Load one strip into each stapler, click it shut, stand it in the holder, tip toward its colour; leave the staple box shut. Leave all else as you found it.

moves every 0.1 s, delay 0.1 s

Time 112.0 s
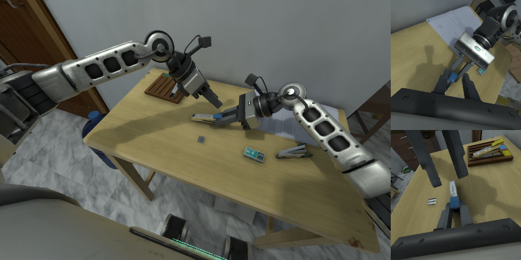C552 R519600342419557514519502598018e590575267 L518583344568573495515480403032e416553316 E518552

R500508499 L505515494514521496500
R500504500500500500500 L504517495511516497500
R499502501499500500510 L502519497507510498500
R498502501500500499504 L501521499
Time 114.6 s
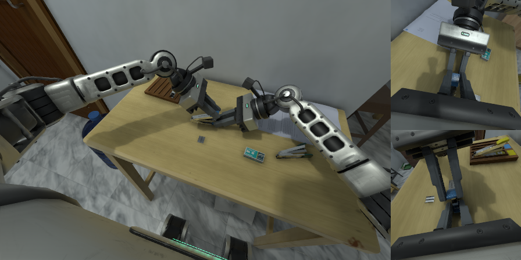C552 R518602342419557513516500599018e589576268 L519592342571570488483500401018e417559314 E518552

hold
hold
L492491501500500500509
L483482503500500499500
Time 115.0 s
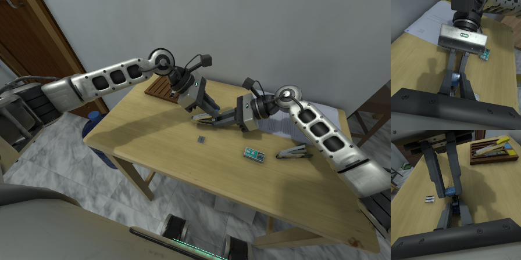C552 R518603342419558513516500599018e589576268 L519591342571570488483500401018e416558314 E518552

L476480504500500498500
L472483505499500497509
L468488505499500497500
L466494506499500497500
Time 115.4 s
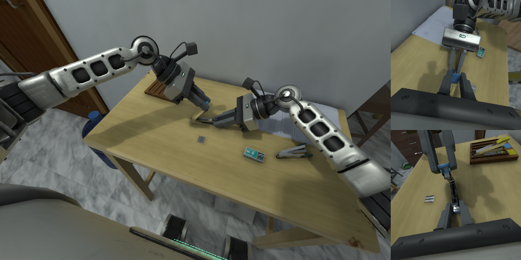C552 R518603342420558513516500599018e589576268 L509584343573567488484500401019e409555311 E518552

L465501506499500498500
L466507506499500497500
L468514506
L472519505500500498500
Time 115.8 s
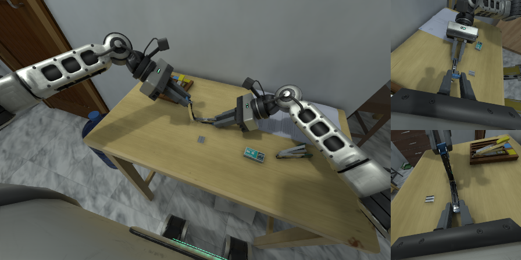C552 R518603342419558513516500599018e589576268 L494583346576563487484500401019e399552304 E518552

L477523504499500498500
L482524503499500498500
L488523502500500498500
L493519501500500498500
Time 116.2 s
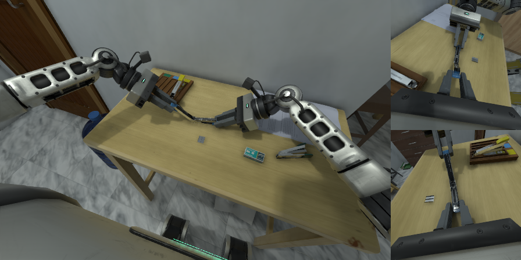C552 R518603342420558513516500599018e589576268 L483592348578561487484500401019e395553299 E518552

L497511500
hold
hold
L500500500500500500514
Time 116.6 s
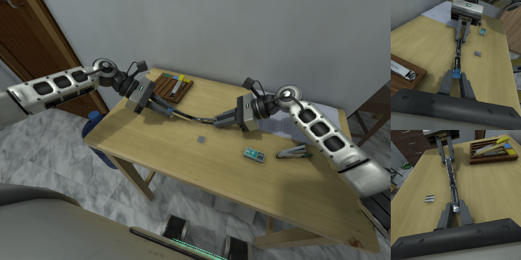C552 R518603342420558513516500599018e589576268 L481597348580559487484500401019e395555298 E518552

hold
hold
hold
L501499500
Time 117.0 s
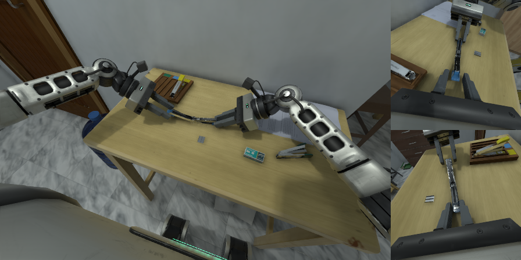C552 R518603342420558513516500599018e589576268 L481597348580559487484500401033e395555298 E518552

L501493500
L502487498500501501500
L508487492501501504500
L517493484501502506500
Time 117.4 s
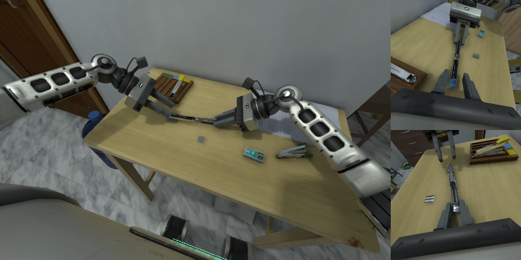C552 R518603342420558513516500599018e589576268 L482594347579560486483500401033e395554298 E518552

L527501473502504510500
L535506464503506513500
L539508461503506515500e520504519
L536508464503505514500e525504522
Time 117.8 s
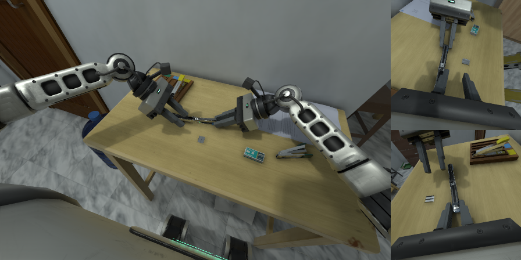C552 R518603342420558513516500599018e589576268 L495595334567573484476500403033e397554302 E518552

L522505478503503509500
L507501492501501503500
L500500499
hold
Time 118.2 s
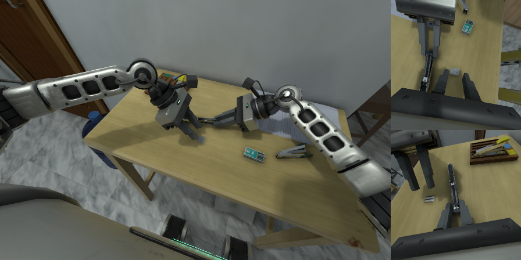C552 R518603342420558513516500599018e589576268 L503596326557580484473500404033e405555308 E518552

hold
hold
R500500500500500500512 L505509499
L510517497500499500500
L508517497
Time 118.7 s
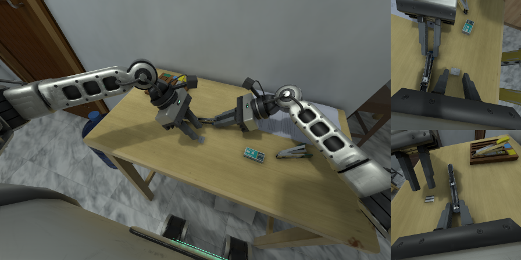C552 R518603342420558513516500599029e589576268 L504598326558580484473500404033e405556308 E518552

L503512499
hold
L500502500
L500501500500500500490
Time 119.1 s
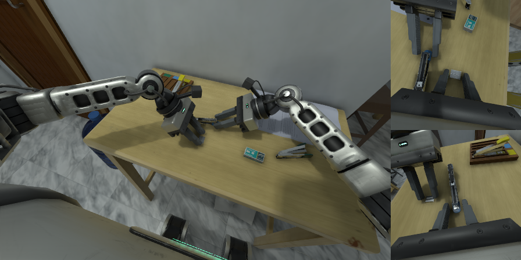C552 R518603342420558513516500599030e589576268 L506603326558580484473500404033e407558308 E518552

hold
hold
hold
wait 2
R505492500 L500495500
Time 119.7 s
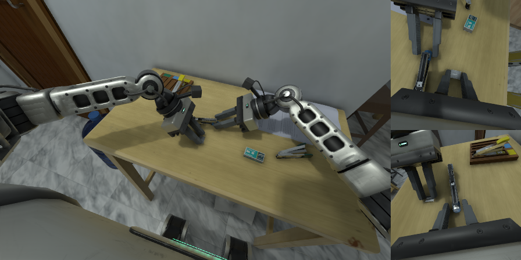C552 R518603342420558513516500599030e589576268 L506603326558580484473500404024e407558308 E518552

R509484499498501501500 L500489501501501500500
R508482500492503501500 L500486503506505500500
R504485502485505502500 L500486505511509500500
R500487505477509504500 L500487508518515500500
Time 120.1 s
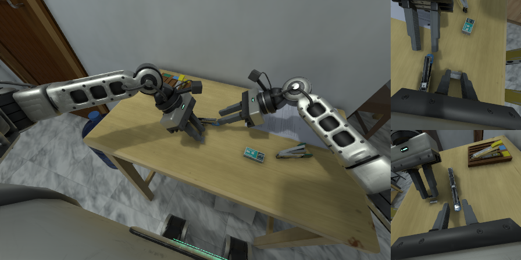C552 R521596342419558511519509598030e591574268 L506599327557581486468506405024e407557309 E518552

R497489506470511505500 L500488511524519500500
R495490507467512505500 L500489512527521500500
R494490508466512505500e482490518 L500489512527522500500
R495489508466513505500 L501488512527522500500
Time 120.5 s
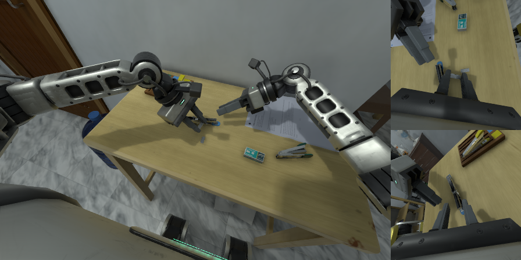C552 R520592345416554499533552579030e587569275 L506593331555584500443537427024e407554310 E518552

R495489508466513505500 L501488513527522500500
R495489508467512504500 L501488512527522500500
R494489509467512504500 L501487512527521499500
R495488509467513505500 L501487512527521499500
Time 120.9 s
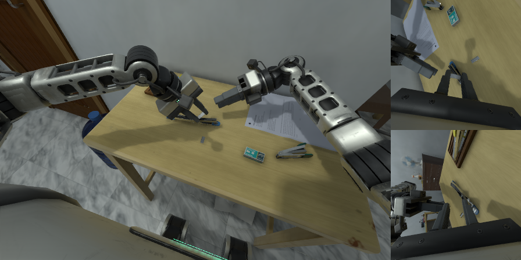C552 R517587348411545490539585536030e580564282 L506588337558580516425559470024e405551310 E518552

R495488509466513505500 L502487511527522500500
R495489510466513505500 L502487511527522500500
R494489510468512505500 L501486511527522500500
R493491505474510504500 L502486511528522500500
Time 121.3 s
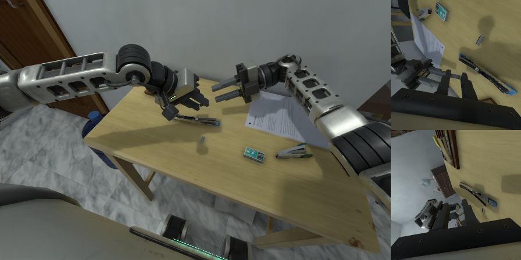C552 R515581352406532488533592481030e573558287 L507582342565571527424562522024e402549308 E518552

R492492500482507502488 L502487510526520500500
R491495494490504501500 L501493506516512500500
R489497491
R493499493 L500500500
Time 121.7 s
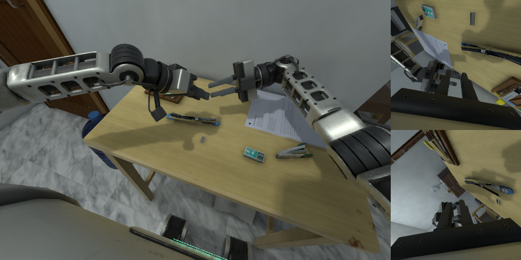C552 R511578352404526489528586457018e573560286 L508578345572562531433549556024e399547306 E518552

R498500497
L500500500500500500500
hold
hold
R497500497
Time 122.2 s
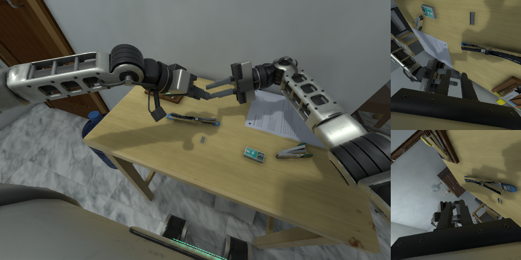C552 R510578350404526490528586457018e574562285 L507578345572562531433549556024e399547306 E518552

R494500494500499500500
R495501494
hold
R499500499
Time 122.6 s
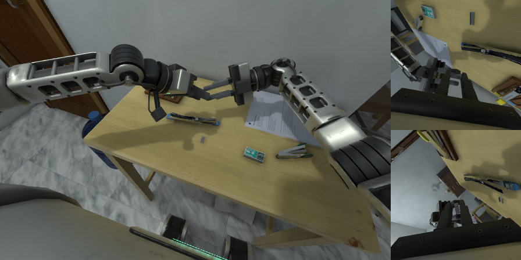C552 R508578348404526489528586457018e575564284 L507578345572562531433549556024e399547306 E518552

hold
R500500500500500500491
hold
hold
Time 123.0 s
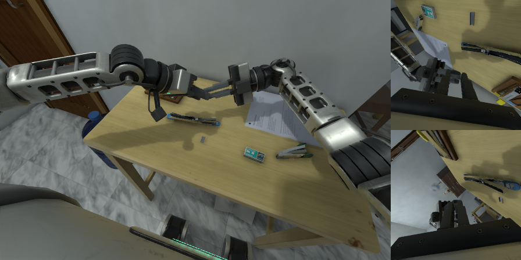C552 R508578348404526489528586457009e575564284 L507578345572562531433549556024e399547306 E518552

R500500500500500500497
hold
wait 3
L500500500500500500509
hold
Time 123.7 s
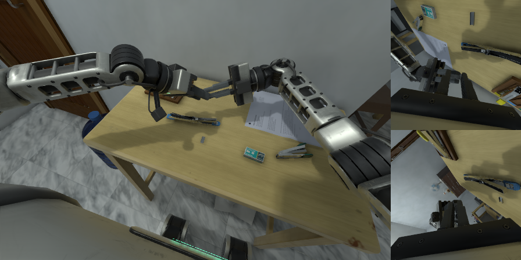C552 R508578348404526489528586457008e575564284 L507578345572562531433549556024e399547306 E518552

hold
hold
L497499497
L491498491
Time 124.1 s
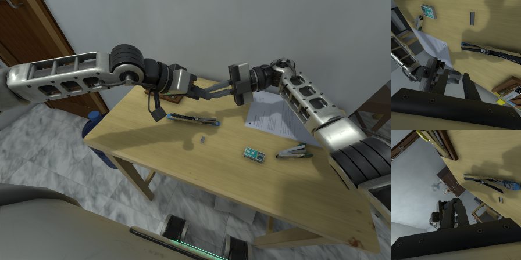C552 R508578348404526489528586457008e575564284 L507578345572562531433549556033e399547306 E518552

R500502498506496498500 L487500490496498499500
R500505495518488493500 L486503493489494499500
R501507494526483490500 L486507497482489498500
R501508494528481489500 L485510502475484497500
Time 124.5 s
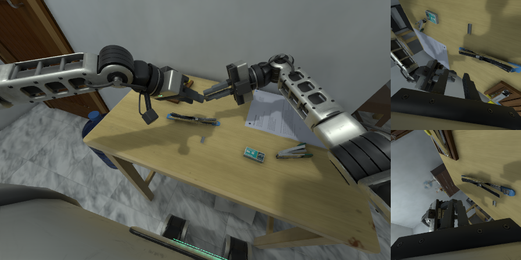C552 R508580347408535483538590477008e574562285 L502578341571565529431556545033e395545303 E518552

R501509494528481488500 L485512505470481497500e497496498
R501508495528482488500 L485512505469481497500e498496499
R502508496528482489500 L485512504469481497500e499498499
R502508497528481489500 L486512504469480496500
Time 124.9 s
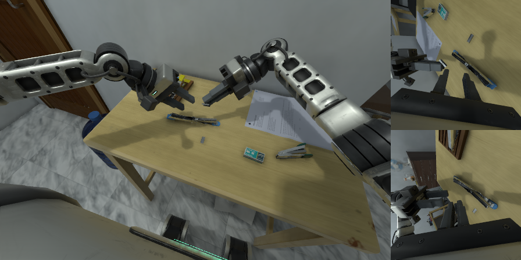C552 R509584344422558479552580528008e574557288 L495584343568572517428569496033e393543301 E518552

R502508497528481489500 L486512505470480496500
R502507498528481489500 L486511505470481497500
R502507498528482489500e509503496 L486511504469481497500
R501506498528482489500e510503495 L486511504469481496500
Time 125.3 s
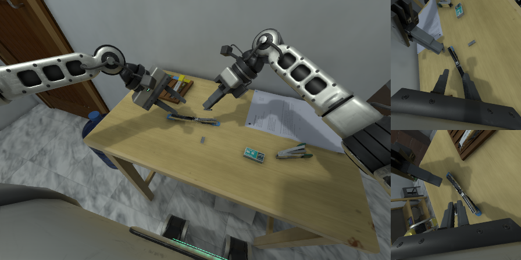C552 R509587343438578488549549572008e577555287 L489589345569573503441558444033e393544301 E518552

R502507499528481489500 L486511505470481496500
R501506500528481489500 L486510505469481497500
R501505500528482489500 L487510505469481497500
R501504500528482489500 L487510505470480497500
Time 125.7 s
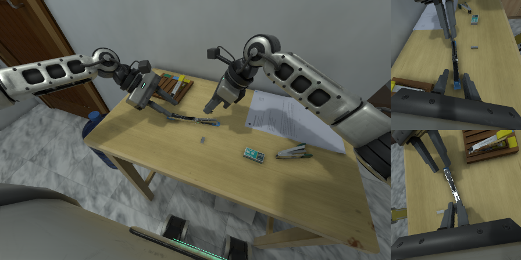C552 R510590343453588509529505596008e582556285 L483593347574567491466525409033e393546300 E518552

R500505499524484491500 L490508504477485498500
R500508499518488493500 L495503502489493499500
R500511500511493495500
R500513500505497498500 L500500500
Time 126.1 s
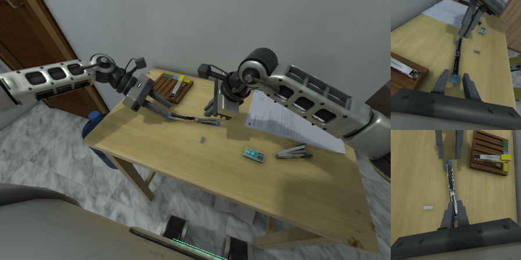C552 R510593343460587530506470595008e587556282 L479596348578561486483499401033e393547300 E518552

R500511500
hold
hold
hold
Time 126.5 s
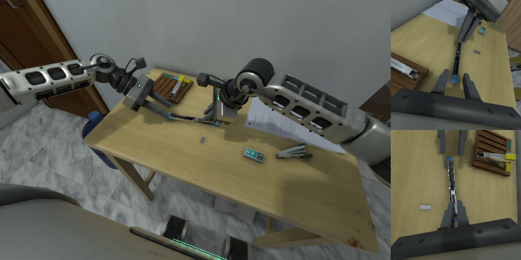C552 R510596343461587531504468595008e588558281 L479596348578562487483500401033e393547300 E518552

R500503500500499500500 L502504500
R500507500 L504507499
R500507500 L504508498
R500504500 L504508499
R500502499498501500500 L503508499
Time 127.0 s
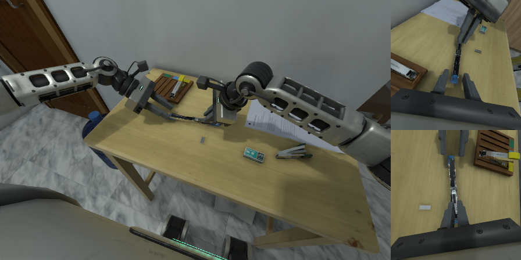C552 R510598343461587531503468595008e588559281 L480598348578562487483500401033e394548300 E518552

R500502499495502501500 L501508500
R500502500491503501500 L500508500
R500501500487504502500 L500507500
R500501500486505503500 L500504500
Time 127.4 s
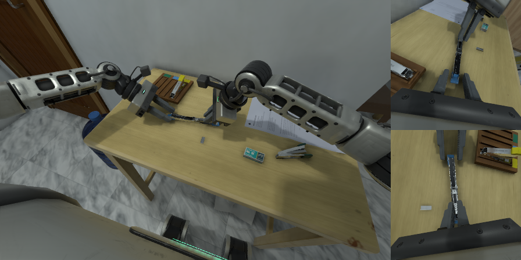C552 R510599343460588525506475597008e586559282 L481602348578562487483500401033e395550301 E518552

R500501500486505505500
R501501500488504506500 L500500500
R501501500492503507500
R501501500497502509500
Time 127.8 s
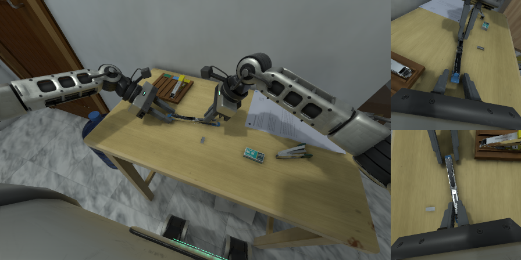C552 R510599343455589510514496599008e583558284 L481603348578562487483500401033e395551301 E518552

R501501500500501510500
R501501500501500506500
R501501500501500502508
hold
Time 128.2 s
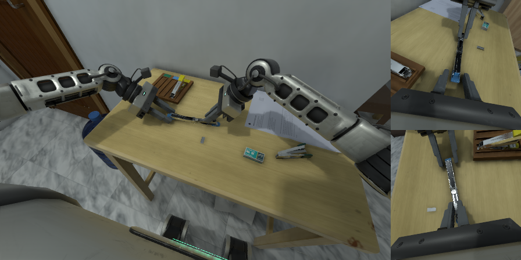C552 R511600343445583509516500599008e585562281 L481603348578562487483500401033e395551301 E518552

R500501500
hold
hold
hold
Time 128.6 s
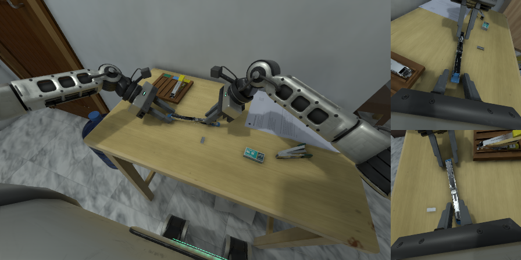C552 R511600343445583509516500599016e585562281 L481603348578562487483500401033e395551301 E518552

R504497500500500503517
R509495499501500508500
R514499497503500519500
R516505497504500527500
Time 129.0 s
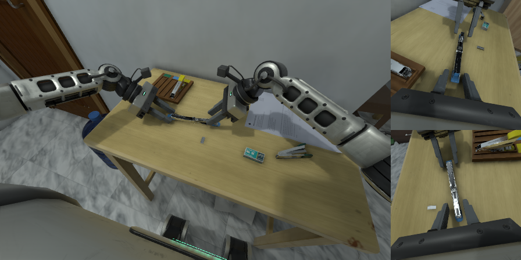C552 R513598342437577510516500599033e587563279 L481603348578562487483500401033e395550301 E518552

R513511498504501521500
R506512500503501511500
R502508500501501505500
hold
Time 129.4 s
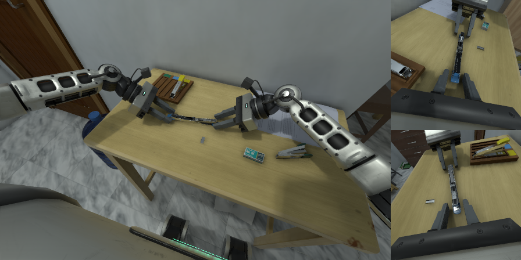C552 R518603342420558514517500599033e592573268 L481603348578562487483500401033e395550301 E518552

hold
hold
R500500500500500500481 L500500500500500500484
hold
hold
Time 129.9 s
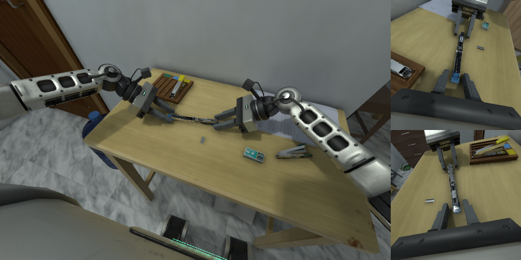C552 R518603341419557514517500598033e592574268 L481603348578562487483500401024e395550301 E518552

L500500500500500500497
hold
R500500500500500500494
L500500500500500500496
L500500500500500500508
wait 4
L500494500500500501509
L501487500
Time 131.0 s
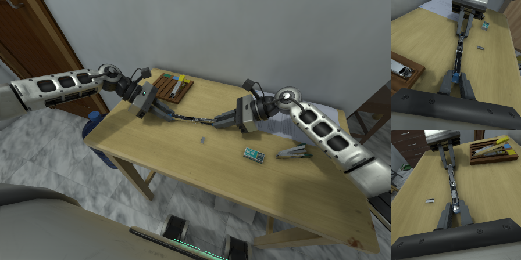C552 R518603341419557514517500598018e592574268 L481603348577562487483500401018e395550301 E518552

L505479499501500502500
L509475498501500502500
L515473497500500503500
L520474497500500503500
